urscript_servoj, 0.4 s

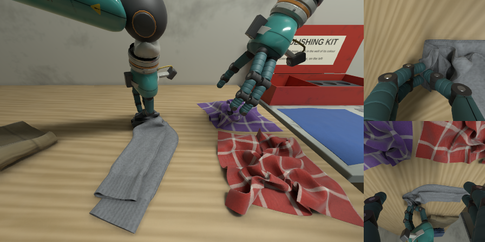R joints 62 49 -39 96 90 -84 -129, 484 -110 948, -1 48 -88, -100 0 1, 125, tips 0 -72 146, 12 71 146, -12 71 147. L joints 90 38 -88 92 -118 81 -71, 543 112 870, 36 23 -90, -77 -47 -43, 0, tips 0 6 146, 12 -6 147, -12 -8 147. Torso joints 480. Base. Head 0 33. Camera 197 0 1055, 84 0 -54, 0 -100 0
servoj([1.0822, 0.8599, -0.6820, 1.6764, 1.5669, -1.4712, -2.2510]) # right
rq_move(2) # right
set_thumb([0.000, -0.072, 0.146]) # right
set_index([0.012, 0.071, 0.146]) # right
set_middle([-0.012, 0.071, 0.147]) # right
servoj([1.5685, 0.6665, -1.5307, 1.5970, -2.0566, 1.4079, -1.2359]) # left
rq_move(255) # left
set_thumb([0.000, 0.006, 0.146]) # left
set_index([0.012, -0.006, 0.147]) # left
set_middle([-0.012, -0.008, 0.147]) # left
set_torso([0.480])
set_base([0.000, 0.000, 0.0000])
set_head([-0.0005, 0.5757])

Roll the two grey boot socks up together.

set_thumb([0.000, -0.072, 0.145]) # right
set_index([0.012, 0.071, 0.147]) # right
set_middle([-0.012, 0.070, 0.147]) # right
servoj([1.5601, 0.6568, -1.5359, 1.6102, -2.0662, 1.4122, -1.2129]) # left
set_thumb([0.000, -0.022, 0.128]) # left
set_index([0.012, 0.015, 0.135]) # left
set_middle([-0.012, 0.015, 0.135]) # left
